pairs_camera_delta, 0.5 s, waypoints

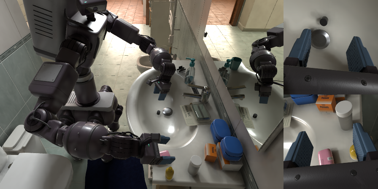R 94 203 658, 92 17 34, 12 71 -70, 68. L 104 3 1077, -22 82 52, -33 -57 75, 60. Camera 1557, -1 -76 -65

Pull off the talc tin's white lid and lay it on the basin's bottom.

R: position x=+32 y=-34 z=+12 rotation rx=+1.0 ry=+8.7 rz=+20.6 | L: position x=+3 y=-60 z=-57 rotation rx=-8.1 ry=-13.7 rz=+7.0
